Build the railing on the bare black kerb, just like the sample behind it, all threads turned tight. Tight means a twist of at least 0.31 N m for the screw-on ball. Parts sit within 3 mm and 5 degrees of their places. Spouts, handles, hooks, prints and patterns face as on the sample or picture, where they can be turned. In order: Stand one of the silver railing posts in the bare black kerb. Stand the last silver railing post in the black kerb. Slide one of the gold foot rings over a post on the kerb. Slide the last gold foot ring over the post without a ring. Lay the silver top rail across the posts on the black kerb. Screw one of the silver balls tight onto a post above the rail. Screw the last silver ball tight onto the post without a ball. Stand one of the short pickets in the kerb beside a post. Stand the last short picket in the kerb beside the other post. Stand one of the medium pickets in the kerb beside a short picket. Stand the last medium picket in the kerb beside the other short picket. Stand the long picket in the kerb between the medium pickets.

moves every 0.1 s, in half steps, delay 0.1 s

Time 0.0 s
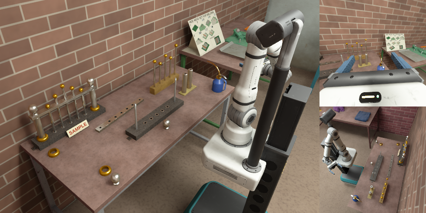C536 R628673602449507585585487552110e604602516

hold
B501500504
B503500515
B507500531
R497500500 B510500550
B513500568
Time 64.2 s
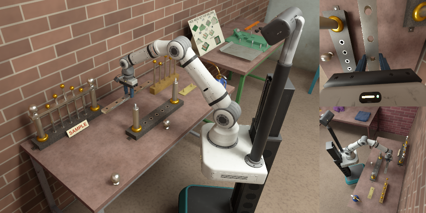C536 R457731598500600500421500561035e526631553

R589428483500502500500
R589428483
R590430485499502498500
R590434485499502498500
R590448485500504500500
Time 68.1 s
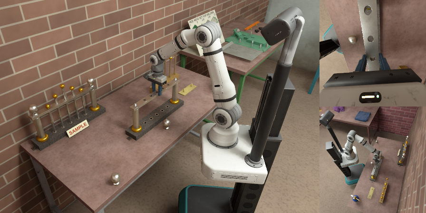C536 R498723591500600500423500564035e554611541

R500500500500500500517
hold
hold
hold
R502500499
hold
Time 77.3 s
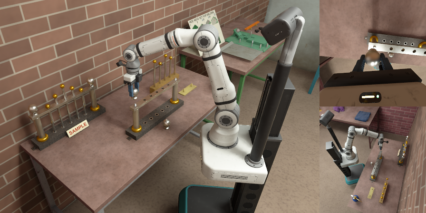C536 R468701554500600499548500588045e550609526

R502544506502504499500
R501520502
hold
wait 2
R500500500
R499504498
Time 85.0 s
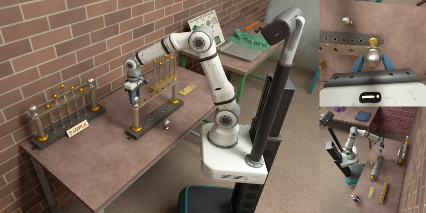C536 R468712555500600500458500409054e545611528

R500500500500390500500
R500500500499388498500
R500498500499388498500
R500500500498388501500
R500500500498388501500
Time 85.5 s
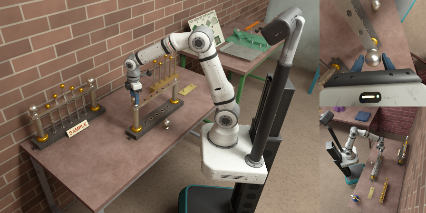C536 R468712555501600500552499415054e545611528

R502500499500388500500
R499500498500390500500
R500500500500390500500
R500498500500388500500
R502498499500388500500
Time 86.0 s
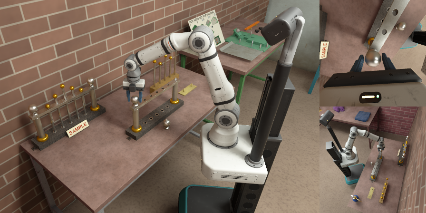C536 R468712555501600500600499496054e545611528

R502500499498388501500
R503500500498390501500
R501500502500390500500
R500500500500412500500
R499500498500454500500
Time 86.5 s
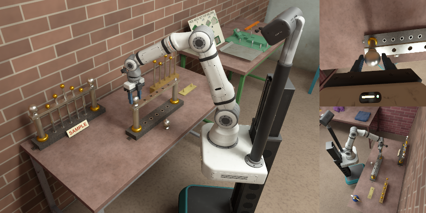C536 R468712555500600500559500581054e546611528

hold
hold
R500498500500500500485
hold
hold
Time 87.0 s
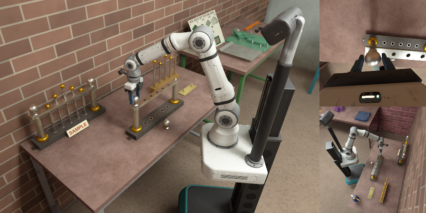C536 R468712555500600500549500587048e545611528

hold
hold
hold
R500500500500508500500
R500500500500544500500
R500500500500584500500
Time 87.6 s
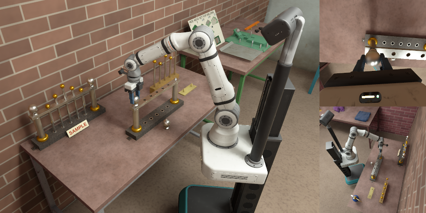C536 R468712555500600500553500585043e545611528

R500500500500606500500
R500500500500610500500
R500500500500612500500
R500500500500612500500
R498500501502612499500
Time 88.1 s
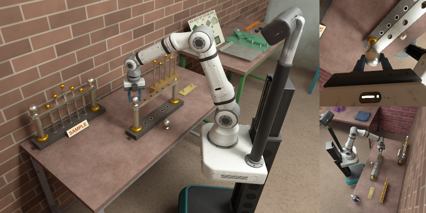C536 R468712555500600500600500507043e545611528

R498500501502612499500
R498500501502612499500
R498500501502610499500
R500500503502610499500
R500500503500612500500
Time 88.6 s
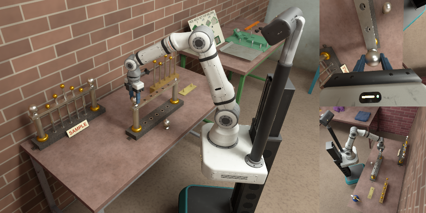C536 R468712555500600500561500421043e545611528

R500500503500612500500
R500500503500612500500
R500500503500610500500
R500500503502610499500
R501500502502612499500
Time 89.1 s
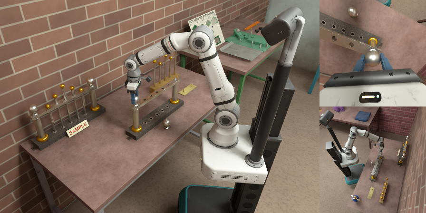C536 R468712555500600499468500405043e545611528

R501500502502612499500
R501500502502612499500
R501500502502612499500
R501500502502612499500
R501500502502610499500
